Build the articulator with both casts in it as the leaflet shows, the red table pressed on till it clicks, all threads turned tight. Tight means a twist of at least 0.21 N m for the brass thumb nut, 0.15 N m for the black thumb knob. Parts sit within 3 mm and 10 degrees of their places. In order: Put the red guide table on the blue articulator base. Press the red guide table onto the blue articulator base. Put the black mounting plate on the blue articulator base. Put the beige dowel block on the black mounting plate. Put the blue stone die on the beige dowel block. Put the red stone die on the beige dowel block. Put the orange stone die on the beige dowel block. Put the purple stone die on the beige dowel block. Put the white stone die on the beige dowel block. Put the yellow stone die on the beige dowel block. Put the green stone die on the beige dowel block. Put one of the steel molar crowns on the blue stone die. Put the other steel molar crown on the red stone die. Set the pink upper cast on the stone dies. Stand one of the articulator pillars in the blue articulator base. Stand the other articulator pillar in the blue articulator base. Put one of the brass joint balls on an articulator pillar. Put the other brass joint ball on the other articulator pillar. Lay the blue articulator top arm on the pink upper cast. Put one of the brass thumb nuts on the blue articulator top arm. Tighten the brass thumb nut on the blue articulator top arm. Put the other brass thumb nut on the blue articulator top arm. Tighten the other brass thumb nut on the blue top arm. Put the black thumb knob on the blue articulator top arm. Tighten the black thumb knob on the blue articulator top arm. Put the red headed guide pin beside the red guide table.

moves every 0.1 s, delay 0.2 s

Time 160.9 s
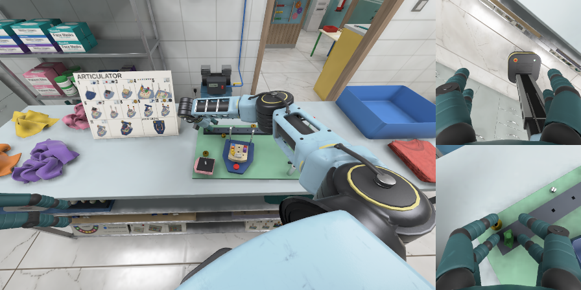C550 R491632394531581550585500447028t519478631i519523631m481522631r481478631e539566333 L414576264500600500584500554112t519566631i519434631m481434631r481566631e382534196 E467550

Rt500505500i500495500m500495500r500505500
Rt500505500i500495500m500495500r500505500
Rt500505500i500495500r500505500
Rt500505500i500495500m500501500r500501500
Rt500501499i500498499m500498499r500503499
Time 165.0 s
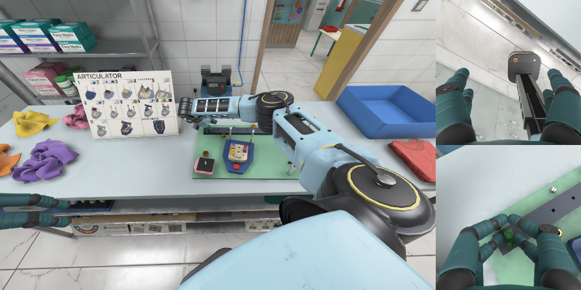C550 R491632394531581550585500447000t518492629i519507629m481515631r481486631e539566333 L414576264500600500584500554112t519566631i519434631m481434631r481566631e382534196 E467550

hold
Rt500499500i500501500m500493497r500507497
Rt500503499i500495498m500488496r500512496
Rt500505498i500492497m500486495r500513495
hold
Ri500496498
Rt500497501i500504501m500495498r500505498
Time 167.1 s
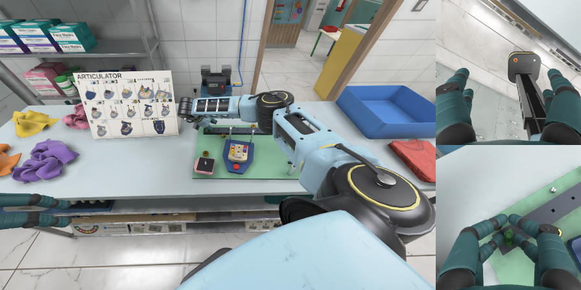C550 R491630394531581550585500447000t518493629i519506628m481515631r481486631e540565333 L414576264500600500584500554112t519566631i519434631m481434631r481566631e382534196 E467550

R501469499t500497502i500504502m500495499r500505499
R501466499t500497501r500505498
R504465496t500499500i500502501m500494498r500506498
R509463490500501499500t500503498i500496498m500488495r500512495
R517464480500502499500t500505498i500493497m500486494r500514494
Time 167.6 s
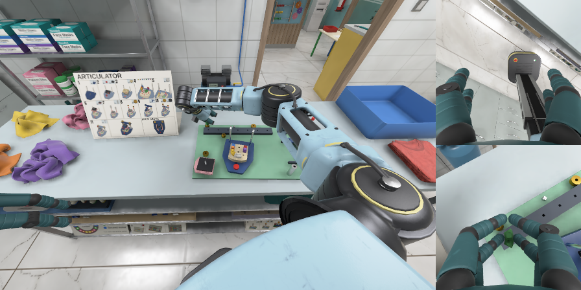C550 R491618394531581550585500447002t518490630i519509629m481515631r481486631e543560334 L414576264500600500584500554112t519566631i519434631m481434631r481566631e382534196 E467550

R528469469499504499500
R537475458499505499500
R544482451499506499500t500497501i500504501m500495498r500505498
R546485448499507499500
R547486447499508498500
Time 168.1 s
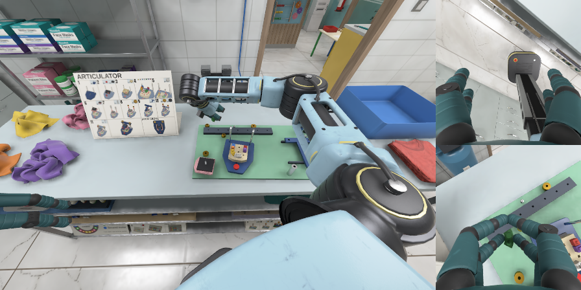C550 R502605380533581549583500444000t518493629i519506628m481515631r481486631e558555334 L414576264500600500584500554112t519566631i519434631m481434631r481566631e382534196 E467550

R547487447498508498500t500501500i500498500m500491497r500509497
R547488447498507498500t500505498i500493497m500486495r500514495e540495486
R545496450498507498500e536497485
R539512456498506498500m500487495e529501486
R529529467498505498500t500501500i500499500m500490496r500510496
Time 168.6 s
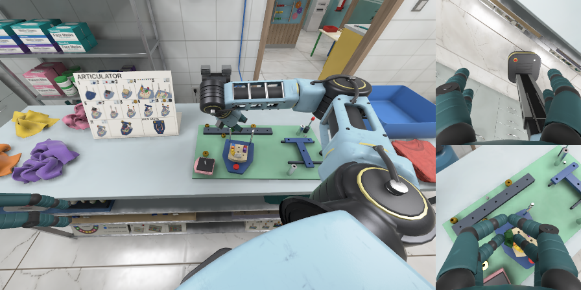C550 R522600357539581545577499436000t518493629i519506628m481515631r481486631e577553328 L414576264500600500584500554112t519566631i519434631m481434631r481566631e381534196 E467550

R517542480t500497502i500504502m500495499r500505499
R508545491499502499500t500497501r500505498
R503538497t500499501i500502501m500494498r500506498
R501525498t500503498i500495498m500488495r500512495
R500513498t500505497i500493496m500486494r500514494
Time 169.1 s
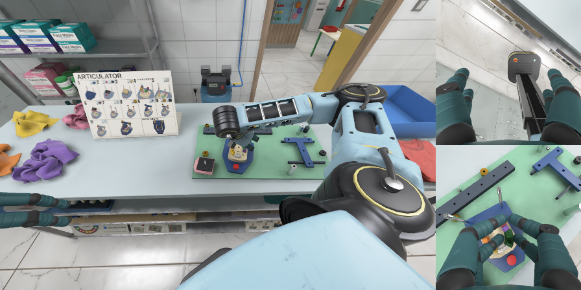C550 R529615349542580542574496433002t518490630i519509629m481515631r481486631e581557325 L414575264500600500584500554112t519566631i519434631m481434631r481566631e381533196 E467550

Rt500504498i500493497
Rt500501500i500498499m500490496r500510496
Rt500497502i500504502m500495499r500505499
Rr500505498
R501499499m500495498
R501499499t500502499i500497499m500490496r500510496
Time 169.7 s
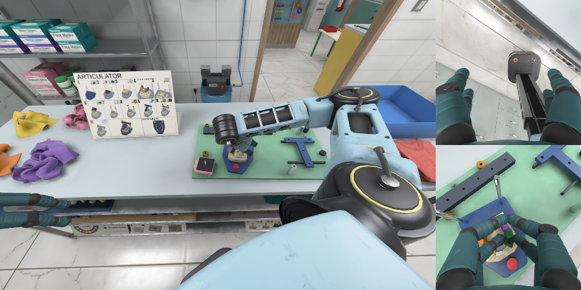C550 R529619349542580542574497433000t518492629i519507629m481515631r481486631e581558325 L414575264500600500584500554112t519566631i519434631m481434631r481566631e381534196 E467550

Rt500505497i500493496m500486494r500514494
hold
Rt500503499
R501501499500502500500t500497501i500504501m500495498r500505498
R502502499500503500500t500497502i500504502
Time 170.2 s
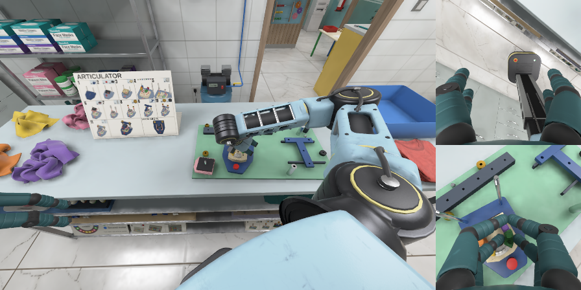C550 R529619349542580542574497433000t518493628i519506627m481515631r481486631e581558325 L414575264500600500584500554112t519566631i519434631m481434631r481566631e381533196 E467550

R502503499
R502504499t500501500i500498500m500491497r500509497
R501504499t500505498i500493497m500486495r500514495
R500504499
R500504499
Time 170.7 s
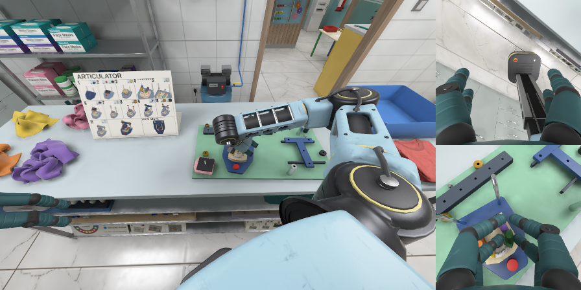C550 R530620349543580541572496431000t518492629i519507628m481515631r481486631e581559325 L414575264500600500584500554112t519566631i519434631m481434631r481566631e381533196 E467550

R499504499t500501499i500499499m500490496r500510496
R499505499t500497501i500504502m500495499r500505499
R499506499r500505498
R500505499t500499501i500502501m500494498r500506498
Rt500503499i500495498m500488495r500511495
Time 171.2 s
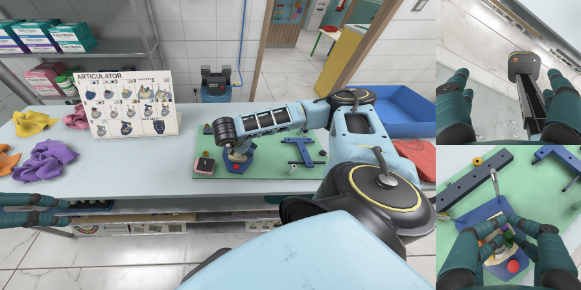C550 R529622349543580541572496431001t518491629i519508629m481515631r481486631e580560326 L414575264500600500584500554112t519566631i519434631m481434631r481566631e381534196 E467550

Rt500505498i500493497m500486494r500513495
hold
hold
Rt500497501i500504502m500496499r500504499
R501502499i500504501
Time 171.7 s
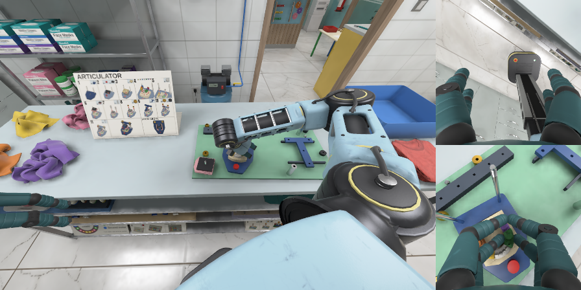C550 R529623349543580541572497431000t518493629i519506628m481514631r481486631e580560326 L414575264500600500584500554112t519566631i519434631m481434631r481566631e381534196 E467550

R501506499
R501508500t500501499i500498499m500491497r500509497
Rt500505498i500493497m500486495r500514495
hold
Rr500513495
Rt500501500i500499499m500490496r500509496
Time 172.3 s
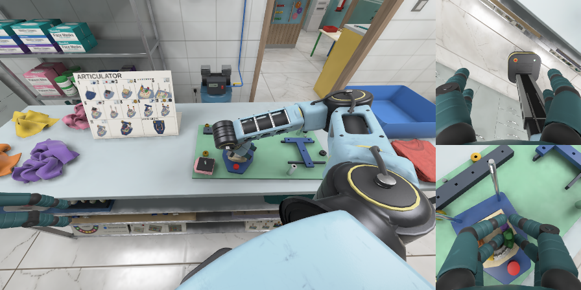C550 R529625349543580541572496431000t518493629i519506628m481515631r481487631e579560326 L414575264500600500584500554112t519566631i519434631m481434631r481566631e382534196 E467550

Rt500497501i500504501m500495498r500504498
hold
R501496500t500499501i500501501m500493498r500506498
R501490499t500503499i500495499m500488496r500511496
R501483499t500505498i500493497m500486495r500513495
R501479499
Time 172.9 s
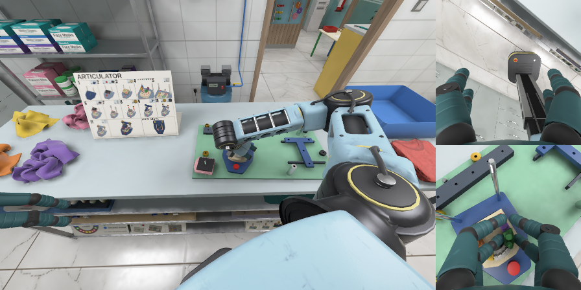C550 R529624349543581541572496431002t518491630i519509629m481515631r481486631e580560326 L414575264500600500584500554112t519566631i519434631m481434631r481566631e382534196 E467550

R501487499t500501499i500498499m500490496r500510496
R500498499500501500500t500497502i500504502m500496499r500505499
Rt500497502
Rt500498501
Rt500502499i500498499m500491497r500509497
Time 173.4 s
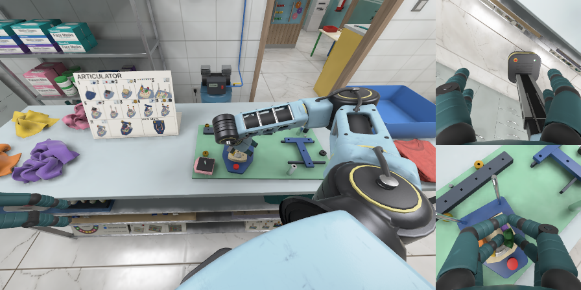C550 R529620349543581541572497431000t518491630i519507629m481515631r481486631e580559326 L414575264500600500584500554112t519566631i519434631m481434631r481566631e381534196 E467550

R501500499t500505497i500493496m500486494r500514494
hold
hold
Rt500499500i500499500m500491497r500509497
Rt500497501i500504502m500495498r500504498
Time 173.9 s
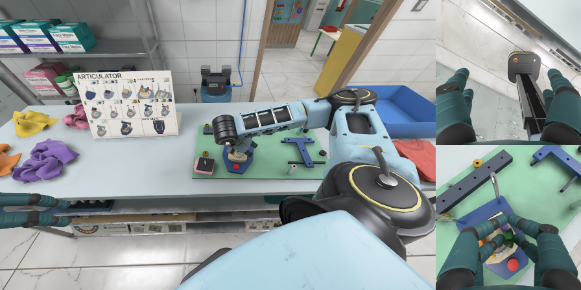C550 R530620349543581540572496430000t518491629i519507628m481515631r481486631e580559325 L414575264500600500584500554112t519566631i519434631m481434631r481566631e381533196 E467550

hold
Rt500500501i500501500m500493497r500507497
Rt500504499i500495498m500488495r500513495
Rt500505498i500493497m500487495r500514495
hold
Rt500501499i500497499m500489496r500511496
Rt500497502i500504502m500495499r500505499
hold
Rt500498501
Rt500501499i500498499m500491497r500509497
R500500499499500500500t500505497i500493496m500486494r500513494
R501501499496500501500r500514494
